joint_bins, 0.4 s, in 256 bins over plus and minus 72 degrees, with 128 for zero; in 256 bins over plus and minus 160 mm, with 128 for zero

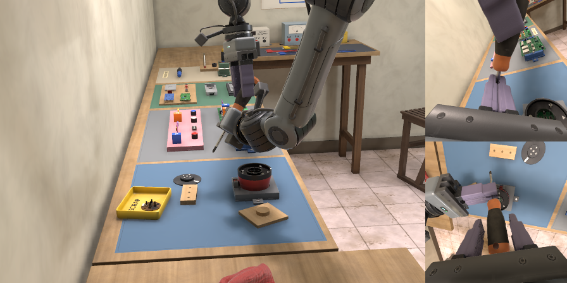R joints 75 20 -107 102 -59 -12 -26, 365 -3 245, -6 22 -97, 24 -94 -23, 47. L joints 51 31 -129 74 40 24 -154, 406 25 173, 24 -94 -23, -81 -6 -58, 5. Torso joints 668. Base. Camera 505 1181 544, -5 -94 -33, -100 7 -4

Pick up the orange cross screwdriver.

128 128 128 128 128 128 128 126 127 129 130 129 126 128 135 0 128 128 128 128
